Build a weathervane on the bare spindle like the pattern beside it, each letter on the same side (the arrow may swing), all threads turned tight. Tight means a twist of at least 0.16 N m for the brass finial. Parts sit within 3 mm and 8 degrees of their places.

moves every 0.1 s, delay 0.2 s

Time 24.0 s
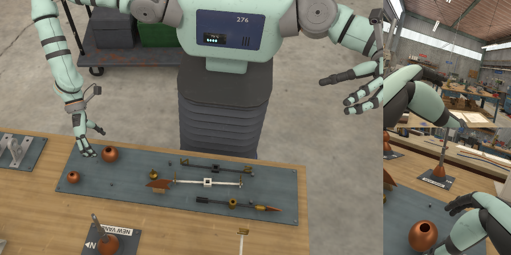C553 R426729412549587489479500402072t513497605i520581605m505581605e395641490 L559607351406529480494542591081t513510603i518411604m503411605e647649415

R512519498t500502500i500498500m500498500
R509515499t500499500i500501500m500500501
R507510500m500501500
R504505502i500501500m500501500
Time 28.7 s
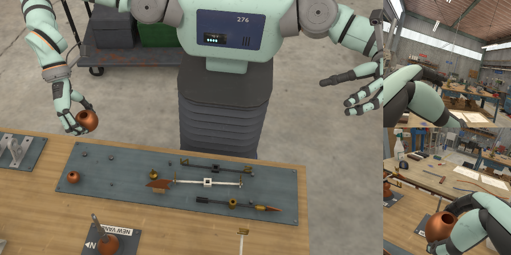C553 R436668383549587490479500402044t513508604i520565606m505565606e395634481 L559607351406529480493542591081t513510603i518411604m503411605e647649415

R512512451500513501500
R511519455499519501500
R509522458499523500500
R508522459499524500500
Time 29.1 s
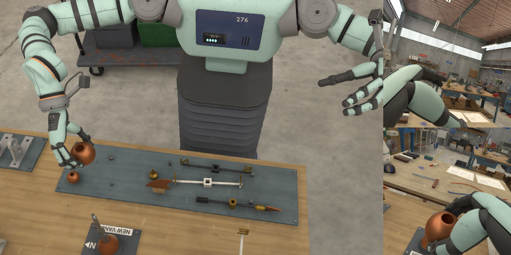C553 R438672360547587485468501405044t513508604i520565606m505565606e397652457 L559607350407529480494542591081t513510603i518411604m503411605e647649415

R507520464499520500500
R506515473499515500500
R505509485499509501500
hold
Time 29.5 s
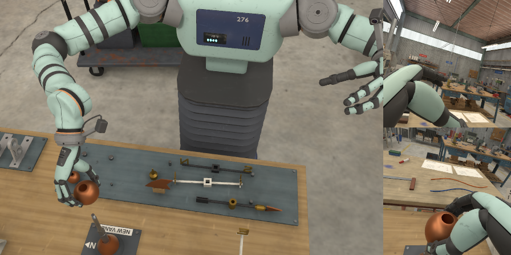C553 R441681342540587470439500421044t513508604i520565606m505565606e406659440 L559607351406529480493542591081t513510603i518411604m503411605e647649415

R502500501500501500500
hold
R500499502
R501503501498499502500
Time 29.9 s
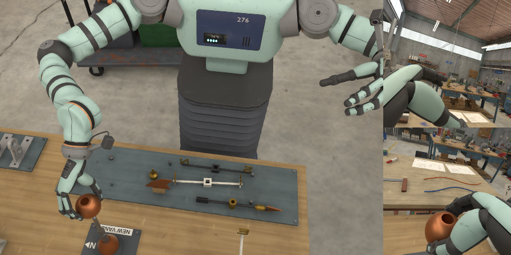C553 R442683337536587466432500426044t513508604i520565606m505565606e409661436 L559607351406529480493542591081t513510603i518411604m503411605e647649415

R502510500496499505500
R502514500496500504500
R500516501
R500519502499500501500
